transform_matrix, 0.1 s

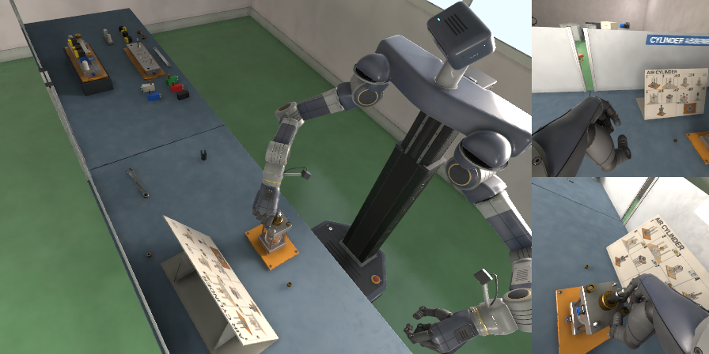R 537 -89 149, -1 0 -100, 72 69 0, 10, tips 18 29 106, 17 64 108, 7 44 72, -10 40 62, -22 40 57. L 484 399 311, 10 -61 -79, -98 -18 1, 9, tips 18 -30 106, 18 -64 107, 6 -43 74, -10 -40 66, -22 -39 59. Base. Camera 999 371 1122, -44 -48 -76, -82 57 11
right matrix: -0.689 0.725 -0.006 0.537 0.725 0.689 0.004 -0.089 0.007 -0.002 -1.000 0.149; gripper: 0.010; thumb: 0.018 0.029 0.106; index: 0.017 0.064 0.108; middle: 0.007 0.044 0.072; ring: -0.010 0.040 0.062; little: -0.022 0.040 0.057
left matrix: 0.142 -0.984 0.105 0.484 -0.774 -0.176 -0.608 0.399 0.616 0.005 -0.787 0.311; gripper: 0.009; thumb: 0.018 -0.030 0.106; index: 0.018 -0.064 0.107; middle: 0.006 -0.043 0.074; ring: -0.010 -0.040 0.066; little: -0.022 -0.039 0.059
base: 0.000 0.000 0.000

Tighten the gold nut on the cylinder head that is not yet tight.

right matrix: -0.688 0.726 -0.008 0.538 0.726 0.688 0.004 -0.102 0.008 -0.003 -1.000 0.149; index: 0.018 0.064 0.108; middle: 0.007 0.044 0.073; ring: -0.010 0.040 0.064; little: -0.021 0.039 0.058
left matrix: 0.142 -0.984 0.105 0.484 -0.774 -0.176 -0.608 0.399 0.617 0.005 -0.787 0.311; middle: 0.006 -0.043 0.075; little: -0.021 -0.039 0.059
